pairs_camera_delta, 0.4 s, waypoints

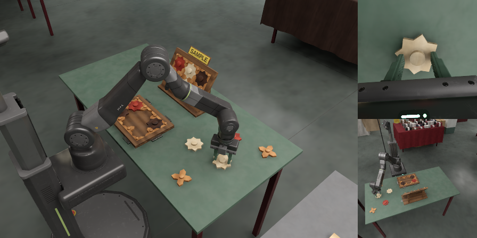R 192 177 1346, 0 74 67, 93 25 -27, 50. Base. Camera 1061, 0 -74 -67

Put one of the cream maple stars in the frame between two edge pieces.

position x=+0 y=+0 z=+0 rotation rx=+0.0 ry=+0.3 rz=+0.4 grip=-40 | base forward=+0 left=+0 turn_left=+0.0
